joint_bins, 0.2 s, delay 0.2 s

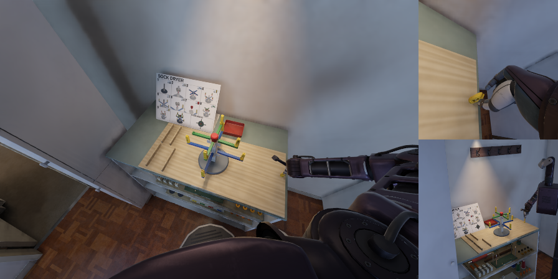R joints 68 78 -124 108 19 -62 135, 328 -446 80, 0 0 -100, 45 -89 0, 13, tips 13 21 105, 13 58 106, 6 36 62, -8 33 56, -17 33 50. Torso joints 901. Base. Camera 122 -18 714, 59 -12 -80, -20 -98 0

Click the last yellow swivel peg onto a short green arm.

124 124 128 122 126 131 132 42 128 128 128 128 128 128 128 128 128 128 128 128 128 128 128 128 128 128 128
